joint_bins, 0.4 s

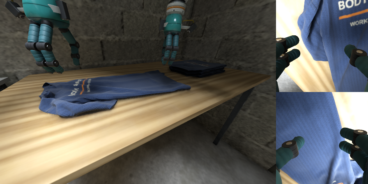R joints 107 31 -70 54 94 -92 -140, 609 -44 136, -4 8 -100, -99 -11 3, 54, tips 0 -36 146, 12 35 146, -12 35 147. L joints 96 81 -68 118 -82 89 66, 434 255 147, 0 2 -100, 99 11 1, 69, tips 0 44 145, 12 -43 147, -12 -42 146. Torso joints 434. Base. Head 8 28. Camera 194 13 199, 87 12 -47, 14 -99 0

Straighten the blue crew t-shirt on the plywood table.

126 135 126 110 119 125 69 111 128 128 128 128 128 128 128 128 128 134 113 127 140 129 127 187 142 128 128 128 128 128 128 128 128 128 128 128 128 128 128 128
